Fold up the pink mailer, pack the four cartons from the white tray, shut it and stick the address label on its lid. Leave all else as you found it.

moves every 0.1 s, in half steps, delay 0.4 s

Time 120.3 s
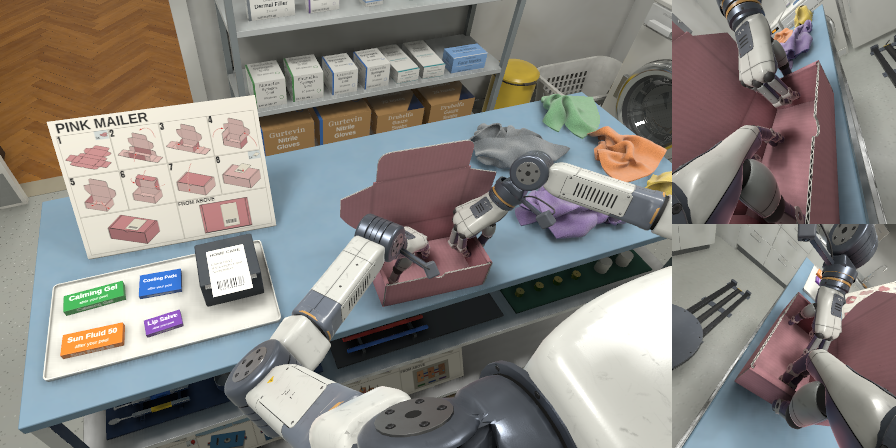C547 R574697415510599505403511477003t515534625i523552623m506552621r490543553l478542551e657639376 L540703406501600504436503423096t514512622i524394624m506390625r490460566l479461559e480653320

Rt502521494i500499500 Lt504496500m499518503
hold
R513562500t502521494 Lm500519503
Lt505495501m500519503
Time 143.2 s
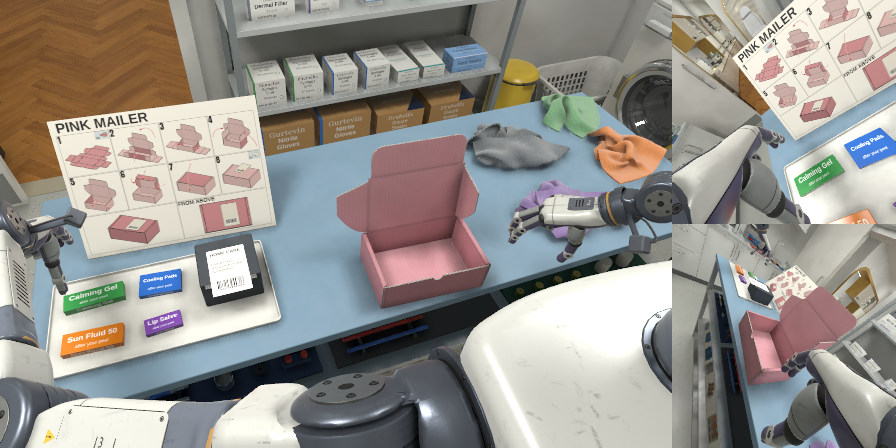C547 R598671396485599507410483541080t515499624i523595625m506595625r490540566l479539559e691613334 L377670383502600499535498406096t515512623i524395624m506394625r490460566l479461559e426619291

hold
hold
hold
hold
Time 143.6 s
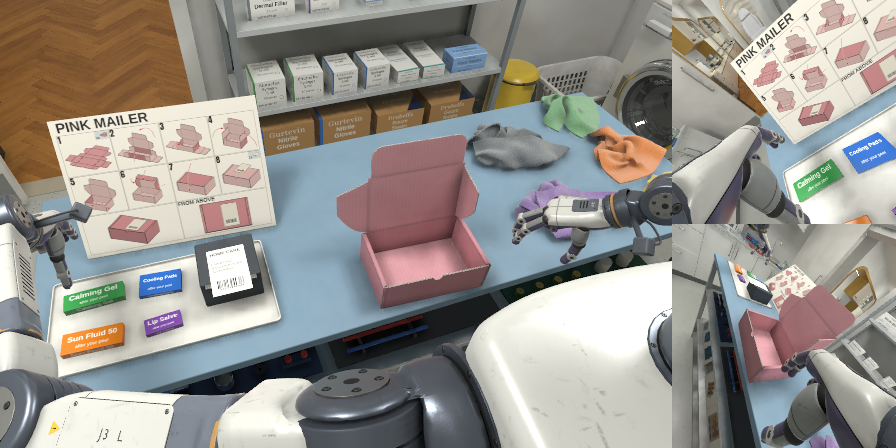C547 R600672396484598507411483541080t515499624i523595625m506595625r490540566l479539559e692613334 L379669385501600498535498406096t515512623i524395624m506394625r490460566l479461559e426619291

hold
hold
hold
hold
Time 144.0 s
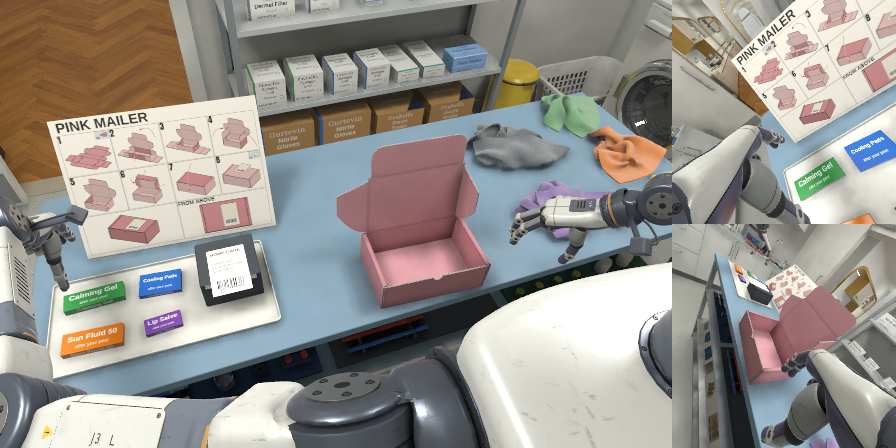C547 R599671396484599507411483541080t515499624i523595625m506595625r490540566l479539559e691613334 L378670384501600499535498406096t515512623i524395624m506394625r490460566l479461559e426619291

hold
Le495484496
Le491472495
Le489468496
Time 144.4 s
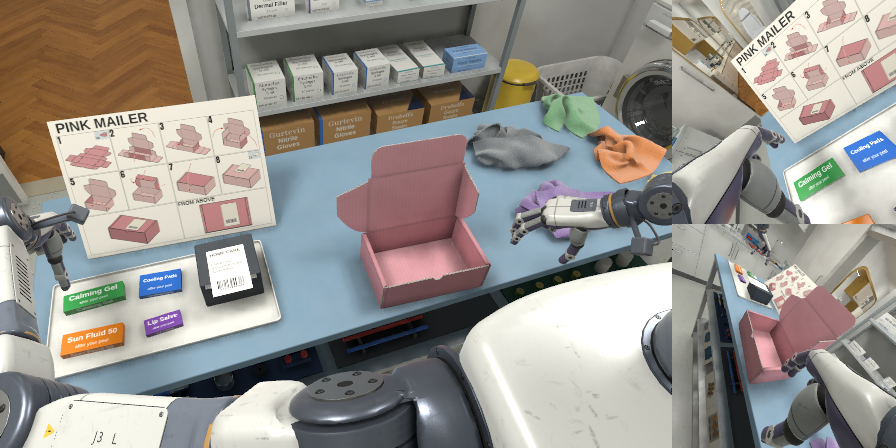C547 R599671396484599507411483541080t515499624i523595625m506595625r490540566l479539559e691613334 L378670384501600499535498406096t515512623i524395624m506394625r490460566l479461559e426619291

Le490472497
Le492472499
Le493474501
Le494474499
